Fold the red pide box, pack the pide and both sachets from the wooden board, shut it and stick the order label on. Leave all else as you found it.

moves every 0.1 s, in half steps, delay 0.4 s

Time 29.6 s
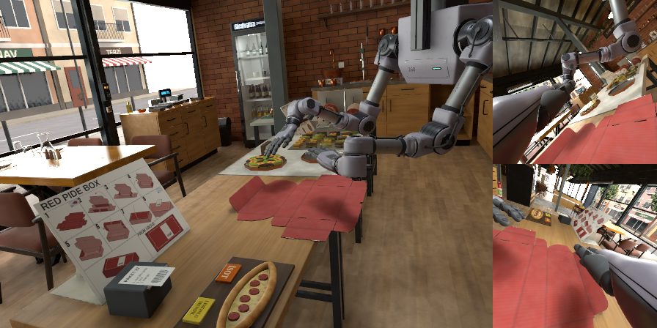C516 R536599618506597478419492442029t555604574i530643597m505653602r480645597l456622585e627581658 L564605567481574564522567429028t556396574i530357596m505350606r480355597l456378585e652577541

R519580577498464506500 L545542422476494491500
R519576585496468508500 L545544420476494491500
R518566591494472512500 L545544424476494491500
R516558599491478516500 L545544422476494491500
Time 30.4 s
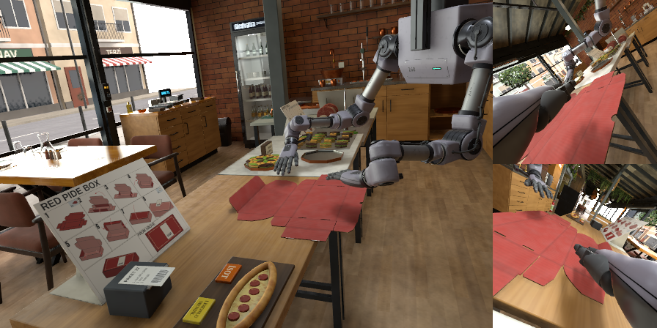C516 R543628644506598481454486412029t555604574i530643597m505653602r480645597l456622585e628575681 L581621538486591538534541415028t556396574i530357596m505350606r480355597l456378585e665581529

R500518560497500514500 L526544455484496495500
R497518516496500508500 L509542484
R494518492 L498540498
R494518490498500502500 L496538500
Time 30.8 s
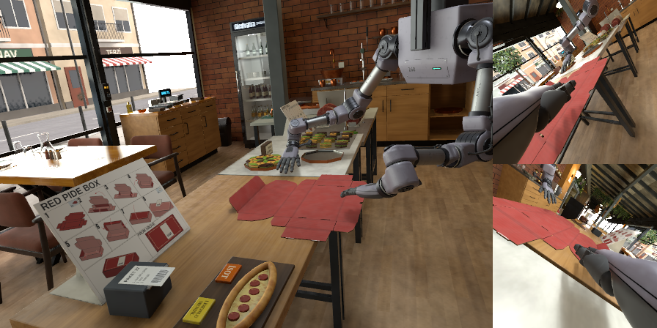C516 R544635666495597476464476410029t555604574i530643597m505653602r480645597l456622585e628568695 L590630521491597522540523411028t556396574i530357596m505350606r480355597l456378585e673582522

R498520492496500500500 L498538502
R498518494 L498538502
R496514492498500502500 L500532502m500497496
R496512490 L500524502m500497496
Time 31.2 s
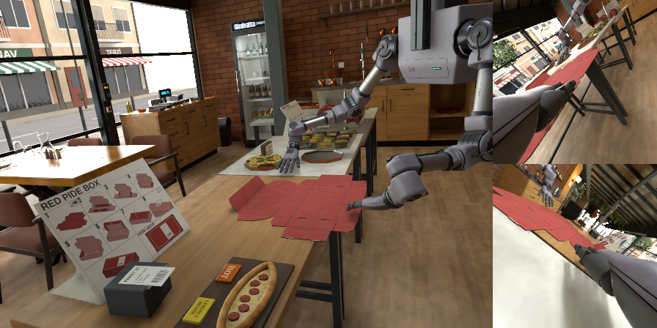C516 R543639670489596474465472411029t555604574i530643597m505653602r480645597l456622585e627566696 L592639517492598517541519411028t556396574i530357596m505350606r480355597l456378585e674582521

R495506486 Lm500497495
R491502480 L500504500m500497495
R485500465 Lm500497495
R480500449498500500500 Lm500498495
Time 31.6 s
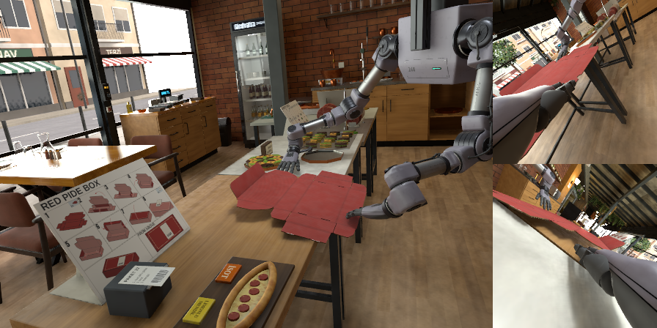C516 R543642668489595471466469411029t555604574i530643597m505653602r480645597l456622585e624567693 L592646517492598517541519411029t556396574i530357596m505349605r480355597l456378585e671581521

R476498441 Lm500498495
R478500441 Lm500499496
R478500443 Lm500499496r500501502
R478500443 Lm500500501
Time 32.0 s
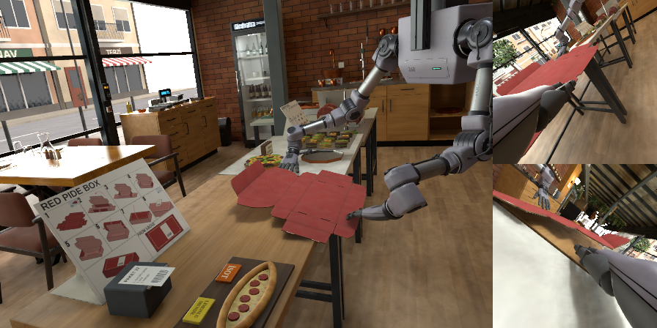C516 R541643662489595472466469411029t555604574i530643597m505653602r480645597l456622585e623568690 L592646517492598517541519411029t556396574i530357596m505347603r480355597l456378585e671581521

R476498443 Lm500499501
R478498445 L500496500m500499501
R485500461 L500474500m500502504r500501500
R493500478 L500446500
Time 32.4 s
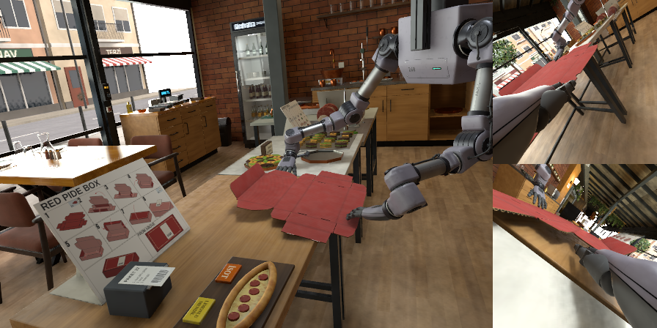C516 R536643650489595471466469411029t555604574i530643597m505653602r480645597l456622585e620571682 L592646517492598517541519411030t556396574i530357596m505345597r480355597l456378585e671581521

L500428500r500499499
L496428504m500501501
L467446519
L434470537
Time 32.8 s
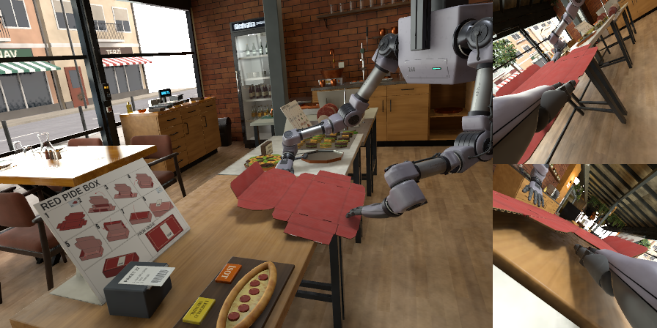C516 R532643641489595471466469411029t555604574i530643597m505653602r480645597l456622585e617572674 L592643517492598517541519411031t556396574i530357596m505345600r480357599l456378585e672582521

Ri500501499 L412488551
L406494556
L414504553
L424514547
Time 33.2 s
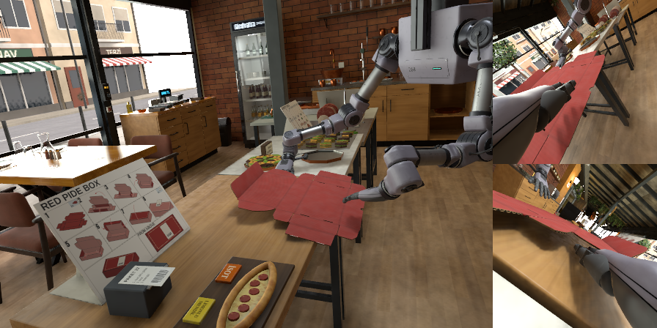C516 R533643640489595471466469411029t555604574i530643597m505653602r480645597l456622585e617572673 L588631519492598517541519411030t556396574i530357596m505347602r480355597l456378585e673582522

L451530536
L477544523
Ri500499501 L496550510
L500544502
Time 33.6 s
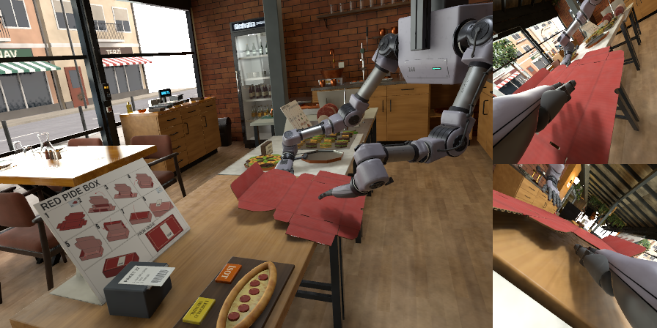C516 R532643640489595471466469411030t555604574i530644596m505653602r480645597l456622585e617572673 L570630530492598517541519411030t556396574i530357596m505347602r480355598l456378585e655577530

L498536498
R498500500 L500532498r500500499
L502532500
L502534500i500501501r500502503
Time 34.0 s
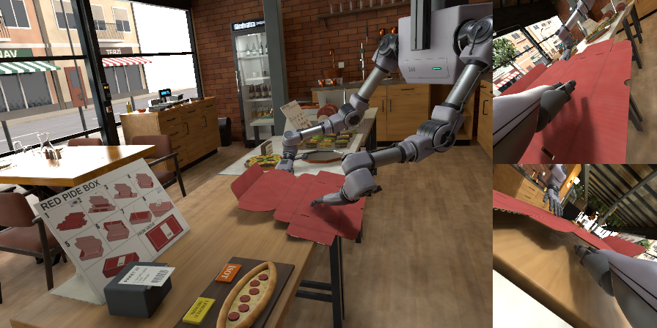C516 R532643640489595471466469411029t555604574i530643597m505653602r480645597l456622585e617572673 L565639534492598517541519411030t556396574i530357596m505346602r480355598l456378585e647573533

Ri500501499 L504528500i500501502r500504505
R500498502500500500500 Li499504506m500505507r501506507
Lr501507508l500499500
Ri500501498 Li499504506m500507509r501506507l500500501
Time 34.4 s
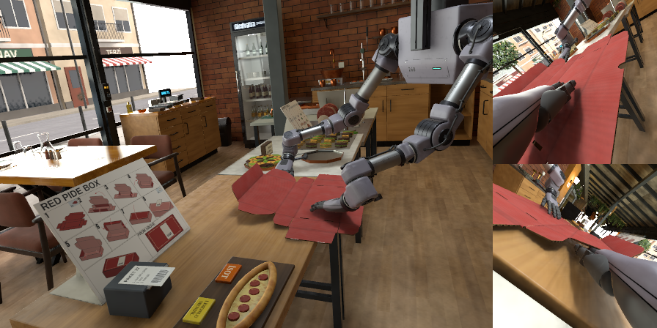C516 R532643640489595471466469411029t555604574i530642598m505653602r480645597l456622585e616572673 L565644534490598519540522411034t556396574i531354593m505341595r479352593l456378585e644571531

R498494500500498500500 Li499507508m500509511r501508509
R482476489500488500500i500502498 Li499507509m500510512r501508510
R469454477500478500500i500502498 Li499508509r501508510
R477432475498476500500i500502497 Lm500511512r501508510
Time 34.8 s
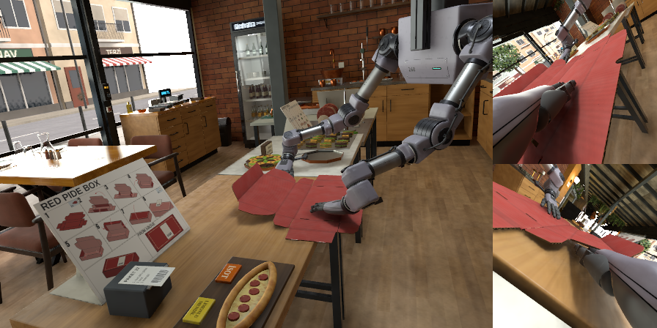C516 R532643640489595471466469411029t555604574i530643598m505653602r480645597l456622585e616572673 L564645534489597521540524411035t556396574i531353592m505341594r479351592l456377584e643570529

R499422482500478500500i500502497 Li499508508m500512513r501509510
R525424485500480498500 Li499507507
R535426483502482498500i500502498 Li499507508m500512513
R543432480502486498500i500502498 Lm500513514r501511512
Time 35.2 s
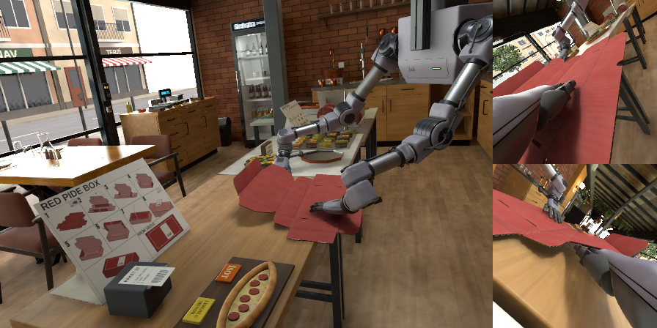C516 R528637637491595471475469408029t555604574i530642598m505653602r480645597l456622585e611569671 L563644534488597522540525412033t556396574i531354594m505342596r480352593l456378586e643570529

R549436478502488498500 Li499507508m500514515
R559444474504488496500t497501500 Lr501512513
R565454473508490496500t496502500 Li499507508m500515516l500500499
R571464471512494496500i500503496 Li499508508m500516517r502513514
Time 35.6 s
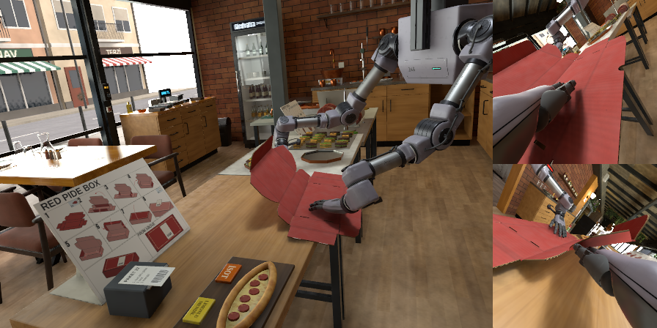C516 R532623634495596472487471405030t557603574i530643597m505653602r480645597l456622585e613570674 L563644534486596523540527412033t556396574i530356595m505342596r479352593l456378585e644570529

R577472469516496495500 Lr502513514l500500499
R579482467520498495500t490505500 Lm500517518r502514515l500499500
R577490467524498495500 Lm500518518l500500501
R565502469530500495500t485507499i500501499 Li499508508m500518519r502515516
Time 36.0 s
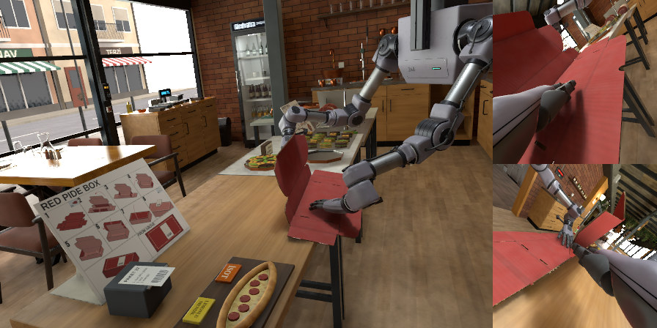C516 R544613630497597477494477403032t563601575i530642598m505653602r480645597l456622585e622573678 L563643534486596524539528412032t556396574i530356596m505342596r480352593l456378585e644570529

R551510474536500493500 Li499508508m500519519r502516516
R535516477538502494500t482509499i500497504 Li499506507m500519519
R523518481538502494500t481510499i499496505 Lm500518516r501513511
R519524483534504493500t479510499i500497504 Lr501512510
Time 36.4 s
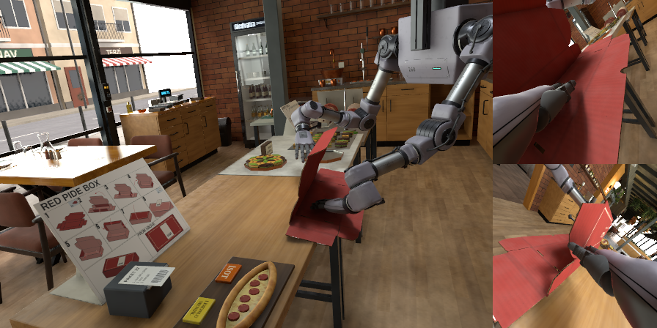C516 R560611626497600493496493400038t568597575i531647592m505653602r480645597l456622585e633579675 L564643533485595526538530412031t556396574i530358597m505344598r480353595l456378585e644570528

R517530481528504493500t477511499 Lr501510508
R519534483522504493500t481507500i500498503 Li500502502m500514512
R524536493516500495500t501500500i500497503 Lr501508507
R518526499i499496504 Li500501501m500513511r501507506
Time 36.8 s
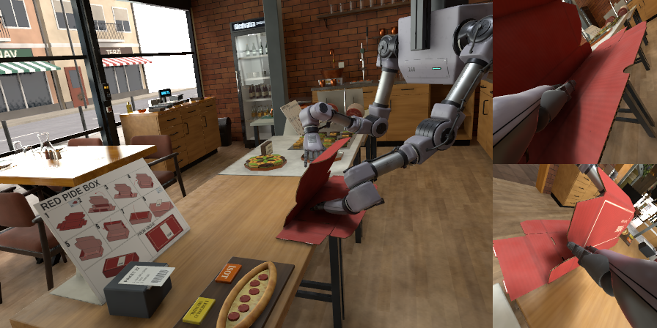C516 R566615624498598518497518402038t570596575i531646593m505653602r480645597l456622585e640585656 L564643533486596525539528413026t556396574i530360601m505350606r481361603l456378586e644570527

R510516504508500498500t505498500i499496505 Li500501501m500512511r501506505
R504508508 Li500503502m500512511r501505505
Rt502499500i499494508 Li500502502m500511510r501505504
Rt503499500 Li500501501r501504504
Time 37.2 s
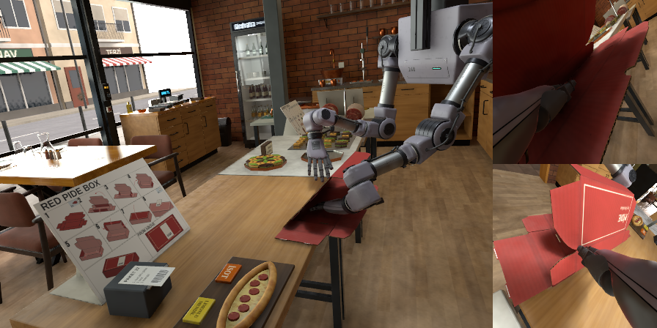C516 R569620621501596528495528404029t550606574i531646593m505653602r480645597l456622585e643585642 L564643533486596524539528412027t556396574i530360601m505350606r480361603l456378586e644570528

Ri499493509 Lm500511510r500503503
Ri499492509 Li500501501
Ri499492509 Li500501501m500511511r500503503
Ri499492509 Lr500503503
Lr500502502
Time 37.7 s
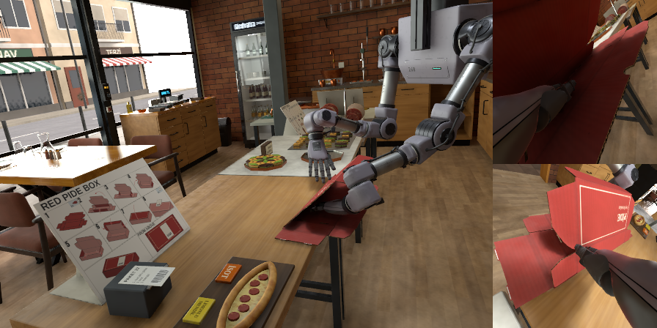C516 R570621620501596529496529404031t555604574i531646594m505653602r480645597l456622585e644585641 L564644533486596523540527412029t556396574i530358598m505348603r480358600l456378586e644570528

Ri499492508 Lm500512512
Ri499492508
Ri499491509 Lr500502503
hold
Lm500513512r500502502
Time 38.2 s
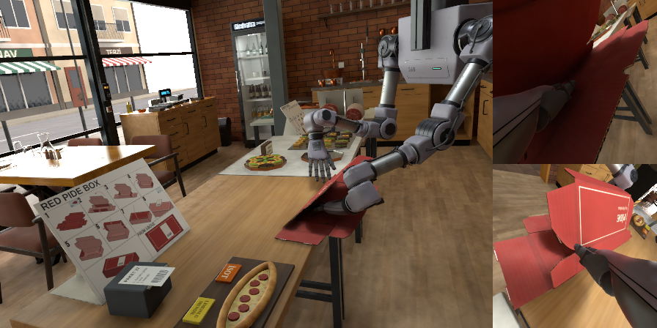C516 R570620620501596528496528404030t555604574i531645595m505653602r480645597l456622585e644585641 L564644533487596523540526412030t556396574i530357597m505346601r480357599l456378586e644570528

Lr500502502
Ri499491510
Ri499490510 Lm500513513r500503502
R500508512 Lm500514513
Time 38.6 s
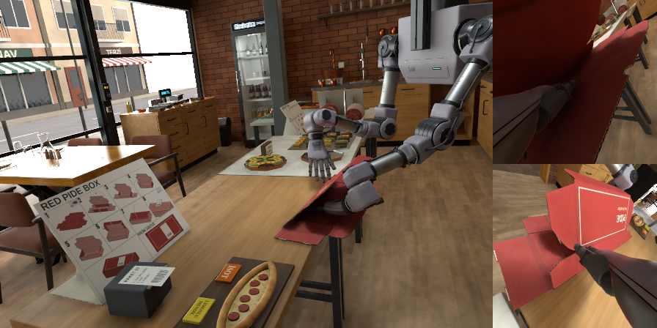C516 R570620620501596528496528404030t555604574i530645595m505653602r480645597l456622585e644585641 L564644533487597523540526412030t556396574i530357597m505346601r480356598l456378586e644570528

R493504514i499490511 Lm500514514
R479492521i499490511 Lr500502503
R465480523504500500500i499495505 Lm500515514r500501502
R451476526492500502500i500502498 Lm500515515r500502503
